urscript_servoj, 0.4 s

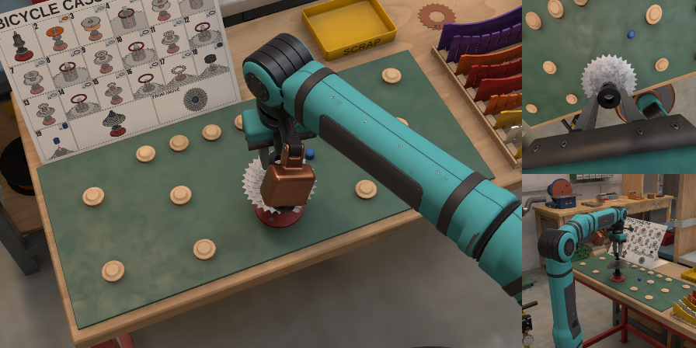R joints -30 -11 103 0 87 -150, 484 243 164, 0 0 -100, -1 -100 0, 39. Camera -157 408 1143, 53 -11 -84, -24 -97 -2
servoj([-0.5209, -0.1833, 1.7964, -0.0013, 1.5254, -2.6105])
rq_move(165)

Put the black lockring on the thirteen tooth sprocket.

servoj([-0.5213, -0.1835, 1.8164, -0.0011, 1.5057, -2.6101])
rq_move(188)
